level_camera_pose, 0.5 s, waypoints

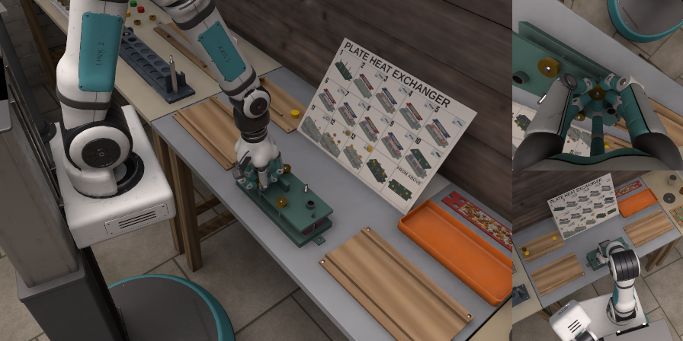R 26 804 759, 12 99 -1, -23 3 97, 21, tips 0 -18 146, 17 -6 146, 11 14 146, -11 15 146, -18 -3 146. Base. Camera 886, 1 71 70, 100 -2 0
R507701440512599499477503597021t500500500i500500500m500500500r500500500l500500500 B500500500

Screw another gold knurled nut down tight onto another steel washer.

R507701440511599500573491567006t500514492i481506489m487486489r513485488l522495487
